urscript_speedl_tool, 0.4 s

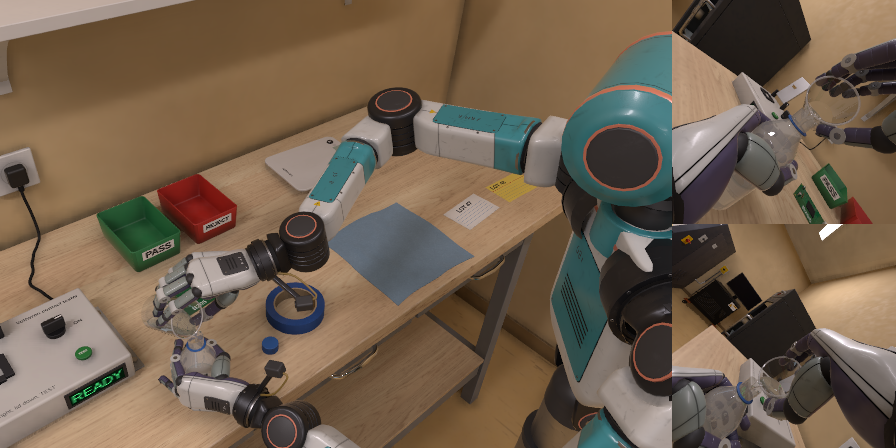R -196 690 616, -65 74 -14, -61 -62 -49, 51, tips 15 12 123, 21 78 123, 4 78 123, -13 74 120, -27 74 107. L -192 780 638, -40 2 92, 92 0 40, 11, tips 16 -30 119, 20 -63 122, 5 -49 120, -13 -56 119, -28 -99 100. Camera 866, 4 63 78, 100 -6 0

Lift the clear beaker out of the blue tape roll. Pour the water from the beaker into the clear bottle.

speedl(in_tool([0.002, 0.000, -0.001, -0.02, -0.05, -0.04]), a=5) # right
rq_move(155) # right
set_thumb([0.001, 0.000, -0.002]) # right
set_index([0.000, 0.000, 0.000]) # right
set_middle([0.000, 0.000, 0.000]) # right
set_ring([0.002, 0.002, 0.002]) # right
set_little([0.000, 0.000, 0.000]) # right
speedl(in_tool([0.000, 0.000, 0.000, 0.00, 0.00, 0.00]), a=5) # left
rq_move(255) # left
set_thumb([0.000, 0.000, 0.000]) # left
set_index([0.000, 0.000, 0.000]) # left
set_middle([0.000, 0.000, 0.000]) # left
set_ring([0.000, 0.000, 0.000]) # left
set_little([0.000, 0.003, 0.001]) # left
